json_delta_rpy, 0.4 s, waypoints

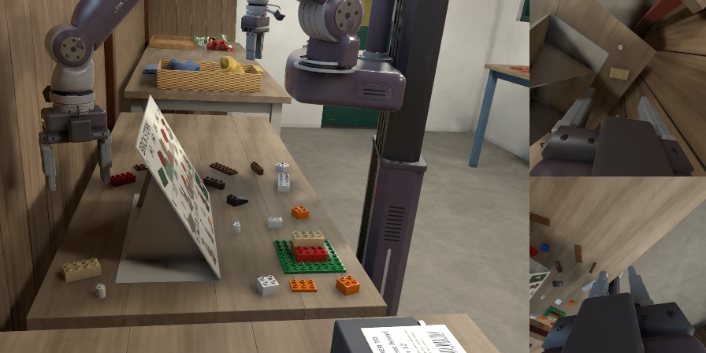R 285 -361 323, 1 0 -100, -33 -94 0, 37. L 466 492 195, -1 0 -100, 78 63 -1, 80. Base. Camera 70 1263 525, 9 -93 -35, -99 -12 7

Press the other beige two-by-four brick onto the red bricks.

{"right": {"position": {"x": 0.1, "y": 0.0, "z": -0.1}, "rotation": {"roll": 0.0, "pitch": 0.1, "yaw": 0.0}}, "left": {"position": {"x": 1.1, "y": 1.2, "z": -144.6}, "rotation": {"roll": 0.5, "pitch": -0.3, "yaw": 0.5}}, "base": {"forward": 0.2, "left": -0.1, "turn_left": 0.0}}
